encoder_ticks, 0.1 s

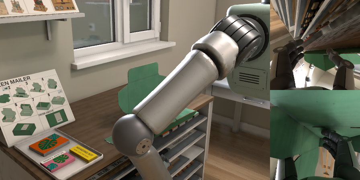R joints 76 54 -122 99 1 11 -38, 544 -127 819, 33 75 -58, -94 28 -17, 50, tips 0 -38 145, 23 26 145, 0 30 146, -23 30 147. L joints 33 55 -117 96 50 13 -80, 386 142 736, 63 -74 -25, 70 39 60, 66, tips 0 43 145, 23 -41 147, 0 -41 147, -23 -41 147. Torso joints 748. Base. Camera -194 923 1382, 62 -71 -34, -76 -65 -1
2910,2663,664,3172,2061,2170,1611,50,0,-38,145,23,26,145,0,30,146,-23,30,147,2420,2669,717,3139,2617,2191,1140,66,0,43,145,23,-41,147,0,-41,147,-23,-41,147,748,0,0,2048

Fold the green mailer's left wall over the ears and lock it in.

2899,2656,662,3161,2070,2165,1606,47,0,-35,145,23,27,147,0,30,146,-23,30,147,2430,2655,729,3121,2603,2184,1146,66,0,43,145,23,-41,147,0,-41,147,-23,-41,147,747,0,0,2048
